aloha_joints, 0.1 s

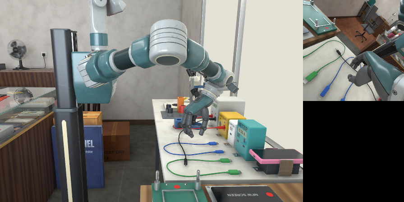R joints 114 44 -127 98 -58 101 32, 431 -235 71, 2 -4 -100, -97 -23 -1, 26, tips 15 26 124, 23 67 126, 6 67 125, -10 40 66, -22 39 59. Torso joints 586. Base. Camera 233 -970 358, 5 97 -22, 100 -5 1
[1.986, 0.764, -2.211, 1.713, -1.010, 1.762, 0.562, 0.27, 0.015, 0.026, 0.124, 0.023, 0.067, 0.126, 0.006, 0.067, 0.125, -0.010, 0.040, 0.066, -0.022, 0.039, 0.059, 0.586, 0.000, 0.000, 0.000]

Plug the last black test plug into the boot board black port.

[2.019, 0.938, -2.264, 1.734, -0.985, 1.743, 0.668, 0.27, 0.015, 0.027, 0.124, 0.024, 0.068, 0.125, 0.007, 0.067, 0.125, -0.010, 0.041, 0.066, -0.021, 0.039, 0.059, 0.586, 0.000, 0.000, 0.000]
